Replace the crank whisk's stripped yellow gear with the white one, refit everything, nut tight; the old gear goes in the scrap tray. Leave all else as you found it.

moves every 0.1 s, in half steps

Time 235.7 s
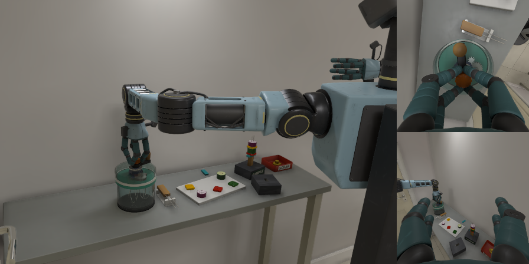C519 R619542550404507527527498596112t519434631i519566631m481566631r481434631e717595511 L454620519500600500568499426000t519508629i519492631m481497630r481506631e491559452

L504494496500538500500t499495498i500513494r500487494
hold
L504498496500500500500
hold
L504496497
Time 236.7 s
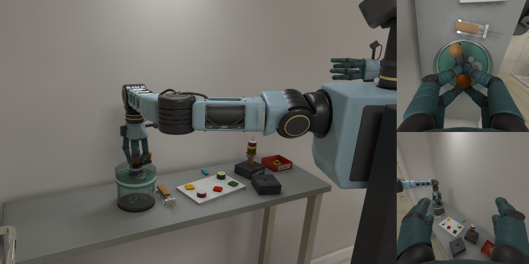C519 R619542550404507527527498596112t519434631i519566631m481566631r481434631e717595511 L454621519501600499558499419000t519507629i519492630m481497629r481505630e491559453

Lt499497499i500511496m500507497r500489496
Lt499498499i500509496m500506497r500491496
hold
Li500509496
Lt499497499i500498500r500503500
Lr500502500
Li500498500r500502500
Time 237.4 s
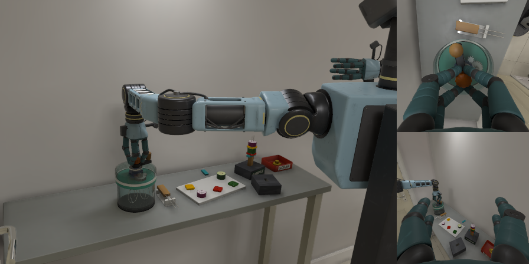C519 R619542550404507527527498596112t519434631i519566631m481566631r481434631e717595511 L454620519501600499559499419001t519508630i519490631m481496630r481508631e491559453

Li500498500r500502500
Li500498500
Lr500502500
Li500498499
hold
Li500498500r500503500
Li500498500
Li500497500
Lr500503500
Li500497500r500504501
